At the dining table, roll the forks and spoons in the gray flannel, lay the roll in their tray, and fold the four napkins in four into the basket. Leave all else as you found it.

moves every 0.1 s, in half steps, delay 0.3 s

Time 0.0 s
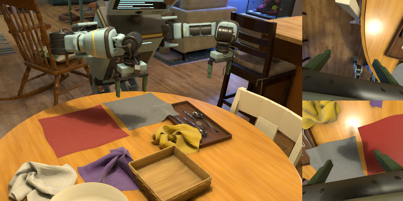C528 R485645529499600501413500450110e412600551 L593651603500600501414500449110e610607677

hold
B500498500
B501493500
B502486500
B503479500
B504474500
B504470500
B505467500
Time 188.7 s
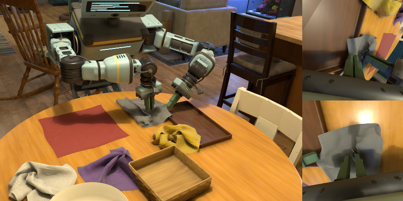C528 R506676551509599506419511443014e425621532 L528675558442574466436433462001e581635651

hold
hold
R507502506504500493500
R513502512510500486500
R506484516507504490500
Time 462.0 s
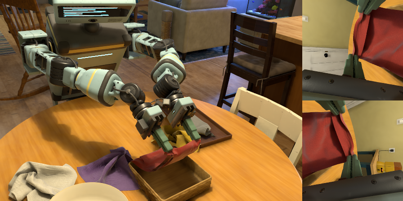C528 R519642429554547430527412461002e423613508 L543642445545547424474588539002e520609564

R500500500
hold
hold
hold
hold
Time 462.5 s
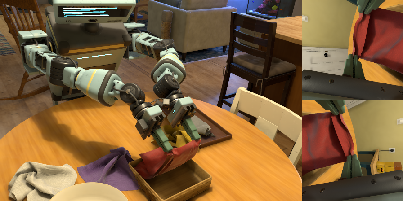C528 R519642429554547430527412461002e423613508 L543642445545547424474588539002e520609564

hold
hold
hold
hold
hold
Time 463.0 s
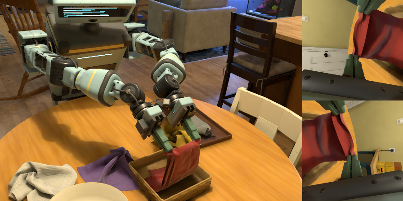C528 R519642429554547430527412461002e423613508 L543642445545547424474588539002e520609564

R496480505504500501500 L497480503503500503500
R492460512509500505500e495484496 L493460510509500507500e495468503
R486438519512502508500e497456503 L486440519514500508500
R483432522516502511500e501446511 L483432524516500509500
R482426526515500513500e504446516 L480428528518500511500
R481436532517500513500 L479434531517500513500
R478432533518500511500 L476432533518500511500
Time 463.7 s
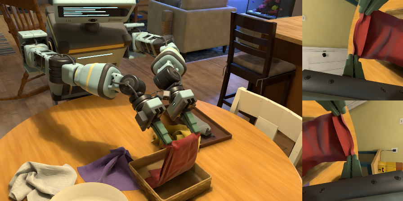C528 R518635432552553433529415456002e422609508 L541634447543553427471585544002e520603565

R476428535518500511500 L478430535518500511500
R473432536518500511500 L473434538518502511500
R472436540518500511500 L474436541518500511500
R470446548519500514500 L470444548520500512500
R466456555521500514500 L464454554521500514500
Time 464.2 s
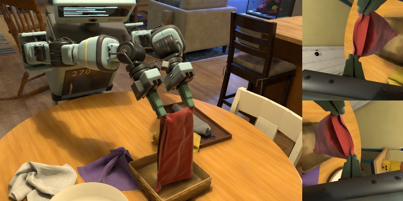C528 R512616439545568442538426444002e424596512 L536616455537568436462573556002e516593566

R459470563523502515500 L461468564523502515500
R453482572526502518500 L458482569527502516500
R450490573526504518500e455470481 L457492571527502516500e512472524
R452494574525504515500 L457494573525502515500
R452496574523502515500 L459494574523502515500
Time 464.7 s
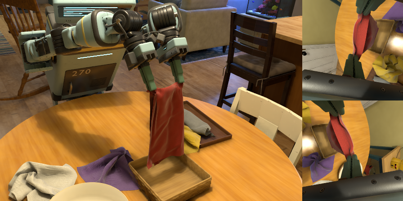C528 R504602453536582456545443432002e424586517 L527602469527582450454557568002e513583569

R454498574523502515500 L457498573523504515500
R454500574523504515500 L457500571523504515500
R454502574523504515500e468488489 L459500574523502513500
R454504576525502515500 L458502576525502513500
R456506577527502516500 L458504575527502516500e518494517
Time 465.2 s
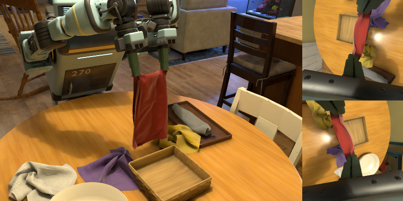C528 R491600473523594474550466421002e412580512 L515600488514594468450534580002e519578576

R456510577527502516500 L458508576527500516500e518496516
R456512577527502516500 L458510576527500516500e521502514
R454512576527502516500 L456514577527500516500e523508513
R457514571525502515500 L459514572525500513500e521508512
R475510545516500509500 L475510545516500509500
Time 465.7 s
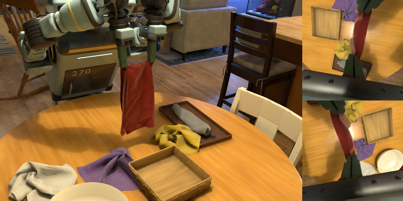C528 R479600493509599495552491415002e405579509 L503600508500599489449509585002e525576581

L492504514507500504500
hold
R501502498 L501502498
hold
hold
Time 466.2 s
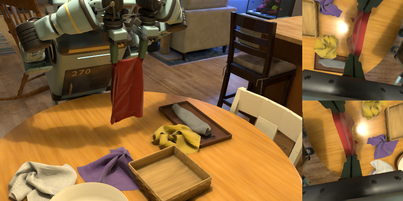C528 R471602507500599511551509415002e401581506 L495602522491599506449490586002e529577583

hold
R481508530510502507500e486492498 L483508531510500507500
R464514563523502515500e474494495 L464514563521502512500
R456518577527500516500e474504489 L458518577525502513500
R456522575525500513500 L458520576525500513500
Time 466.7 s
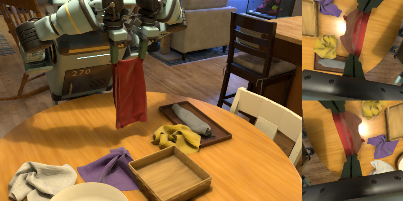C528 R471602507500599511551510415002e401581506 L495602521491599506449490586002e529577583

R457526571523500513500 L459526572523500515500
R460534568521500512500 L463532566521500512500e528524512
R467544557520500512500 L469546558521500512500e526526509
R477556539518500511500 L479556540518500509500
R497562503507500504500 L499564504507500504500
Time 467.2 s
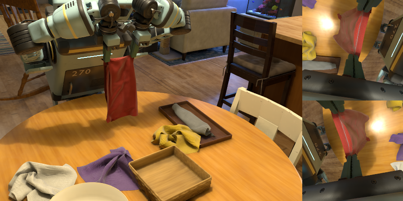C528 R460608525488594531548532418002e394583502 L484607539479595525452468582002e536582586

R516566471495500496500 L516566471495500496500
R527562454488500492500e506522493 L526562453487500494500
R529560448486500492500e505518495 L529558448486500492500
R532558447486500492500e505520495 L530558446486500492500
R532558447484500491500e507520496 L530558446484500491500
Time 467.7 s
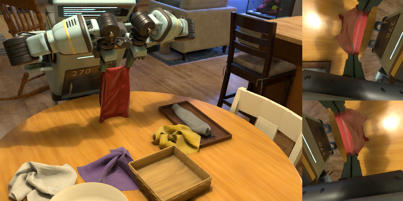C528 R457622530484591539546542422002e392592497 L481622545475591534454458578002e541590586

R532556445482500491500e507518496 L532558445482500491500e500516494
R532556445482500489500e507518496 L532556445482500491500e500516494
R532554445482500489500 L533554443482498489500e498518491
R533554443482500489500 L533554443482498489500e497520489
R533554443484500491500 L533554443482500491500e497520489
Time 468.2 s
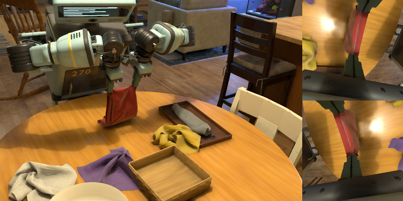C528 R464637518490596527548529417002e394597496 L489637532481596522452471583002e541596583

R533552443484500491500 L532552445484500491500e495518488
R531546450484500491500e511528497 L529546450486500492500
R524538459486500492500 L522538458488500492500
R519528468490500493500 L517530467489500495500
R513522477493500496500 L513522477491500495500
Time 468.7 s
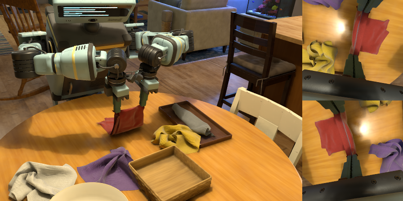C528 R474653501499599511550510414002e397603496 L499653516491599506450490586002e540601580

R508512488 L508512486
hold
hold
L499498502
hold
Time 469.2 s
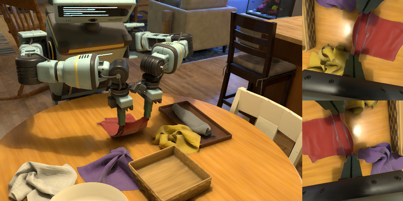C528 R479660493504600503551500414002e399607496 L503660508495600497450500586002e539604579

hold
hold
R505514491 L505514491
R509528482 L511528482
R512544479 L512544479
R514550481499500498500 L512548479
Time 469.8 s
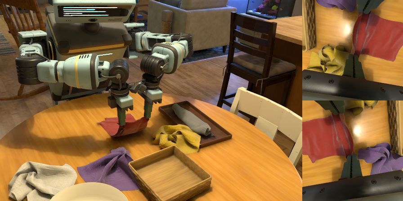C528 R479660493504600503551500414002e399607496 L503660508495600497450500586002e539604579

R510550486 L509550484
R505542489 L505542489
R502532492 L502534494
R501526498 L501526498
R502514501 L500514500
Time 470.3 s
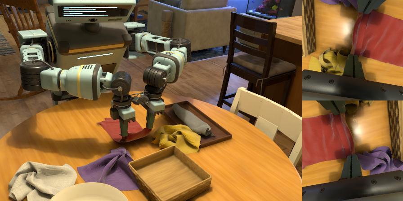C528 R481671489505600503551500414002e401614496 L506671503495600498450500586002e537611576

hold
R500500500
hold
R498500499502500501520 L500500500500500500522
hold
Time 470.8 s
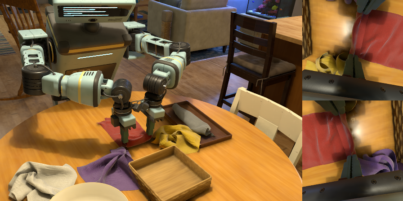C528 R482676488505600502551499414002e402617496 L506676503496600497450500586002e537614575

hold
hold
hold
hold
hold
R500478500e500480500 L500476500500498500500e498478501
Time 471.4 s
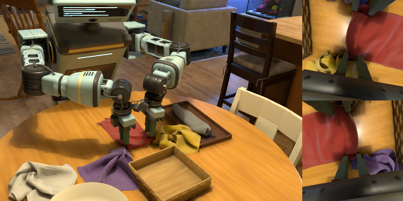C528 R482676488505600503551500414022e402617496 L506676503496600497450500586024e537614575

R496454499 L502454501500494500500
R488446497 L498448506500486500500
R477454494 L492460512502478499500
R457466492 L483474524502470499500
R438474493 L470484539503468497500
R423482493 L462490554503466497500
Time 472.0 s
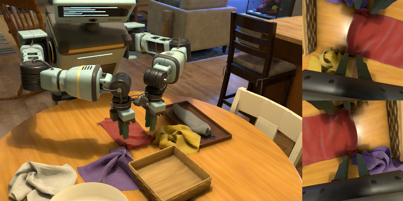C528 R481669488505600503551500414022e401612496 L506669503496600497445500584024e537609576

R417486493e418488488 L456492560503466497500e511478520
R420490496 L456494560502466499500e510480515
R429494501499500502500 L455496556502468499500e507482512
R442498507 L459498551502468499500e502486507
R454500508499500502500 L463502544502466499500e501488504
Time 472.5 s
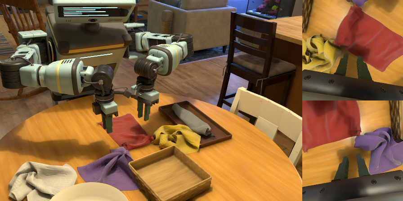C528 R464662486505600503551500414022e384609492 L498664514499600498423500564024e540604580

R460502508499500502500 L463504537502466501500e496492499
R465500507499500502500 L462504533502466501500e493490496
R466504509499500504500 L460510532502466501500
R471502508 L461510529500466500500
R470506510 L459514528500466500500
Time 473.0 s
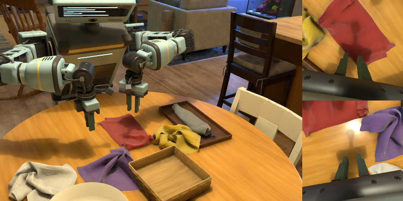C528 R450661486504600502551500414022e369608491 L488664526501600499409501541024e541600581

R470506512499500502500 L459514526499466502500
R470506517499500504500 L458516525499466502500
R469506520 L458518525500468500500
R468506524499500502500 L456520525502468501500e476494481
R467508530499500502500 L458524524502468501500
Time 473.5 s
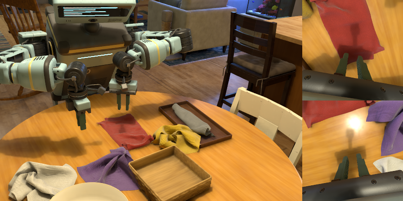C528 R440662489502600501551500414022e361609492 L476667534500600500400500507024e538599579

R467510536 L463530521500472500500
R468512541 L468536518500476500500
R473512536 L476534512500482500500
R480510528e482498505 L483528508500488500500
R490506514 L491514504499494502500
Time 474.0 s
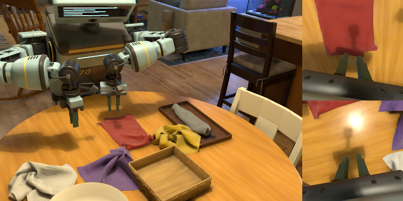C528 R432664497500600500551500414022e354610493 L465673541500600500402500478024e532599574

hold
hold
hold
L500506500
L498514499
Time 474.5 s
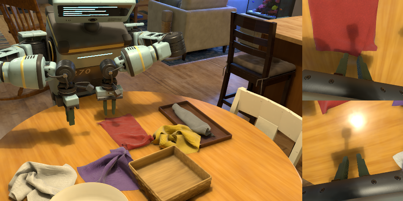C528 R427666502500600500551500414022e350610494 L461679543500600500405500469024e529602571

L498518501
L498520501
L498518499
L498516499
L500512500
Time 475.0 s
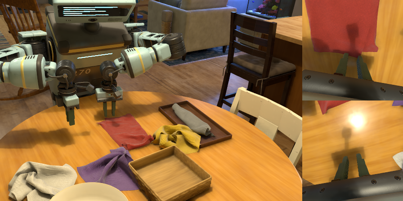C528 R427666502500600500551500414022e350610494 L460680543500600500405500469024e529603570

L499508502
L499506502
hold
R500500500
hold
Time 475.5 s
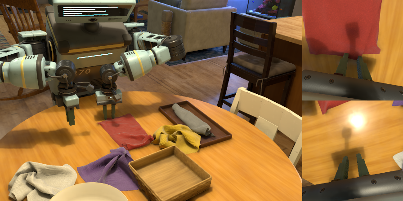C528 R427666502500600500551500414022e350610494 L460684543500600500405500469024e529605570

L500506500500500500496
hold
R500500500 L499506502502500501496
hold
L498506499500500500496
hold
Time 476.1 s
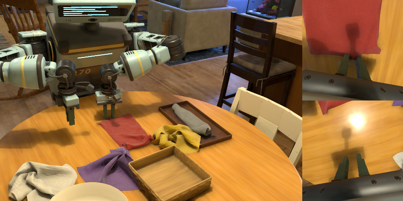C528 R427666503500600500551500414022e350610494 L460684543500600500405500469017e528605570

L499506502499500502497
L499506502501500502500
L499506502502500501497
hold
L500506500500500500497
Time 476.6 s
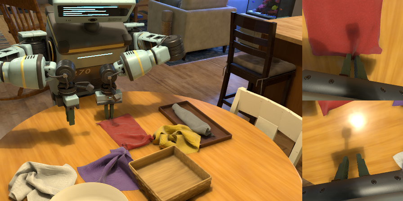C528 R427666503500600500551500414022e350610494 L460684543500600499405500469010e528605570

hold
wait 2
L499492502
L503478503501500502506
L507462504499498502500
L512454508499496504500e521470522
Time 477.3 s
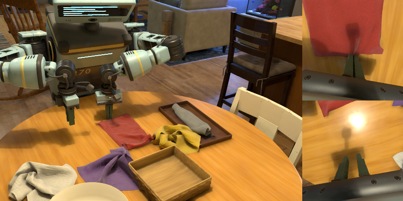C528 R427666503500600500551500414022e350610494 L460684543501600499405500468002e528605570

L518452511496494505500
L523454513496494507500
L527458514496494507500
L533464517496492507500
L536468518497490510500
